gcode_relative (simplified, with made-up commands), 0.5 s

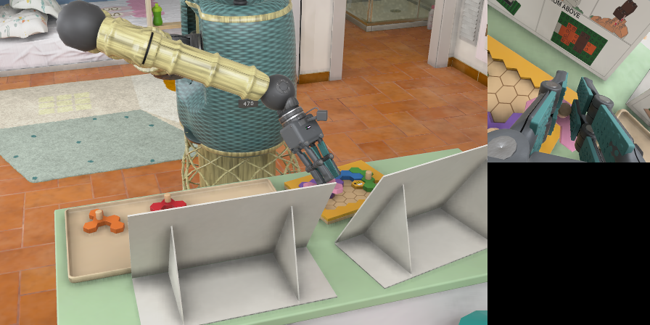R 678 122 110, 53 43 -73, 64 -77 1, 15. Camera 1956 -236 853, -87 11 -47, 13 99 -2

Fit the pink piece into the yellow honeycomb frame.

G91 G1 X-13.7 Y52.9 Z-3.9 A0.1 B-0.1 C20.2 S14.5
